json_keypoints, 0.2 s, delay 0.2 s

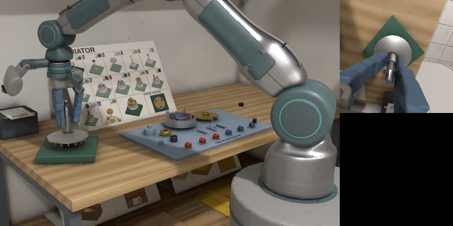R 630 254 98, 0 0 -100, 14 99 0, 23. Base. Camera -404 795 460, 71 -65 -28, -68 -74 1
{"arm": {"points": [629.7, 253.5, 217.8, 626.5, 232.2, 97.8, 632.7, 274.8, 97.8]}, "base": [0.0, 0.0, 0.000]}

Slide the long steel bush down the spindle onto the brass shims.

{"arm": {"points": [629.5, 253.0, 217.4, 625.5, 226.0, 97.4, 633.2, 279.6, 97.4]}}
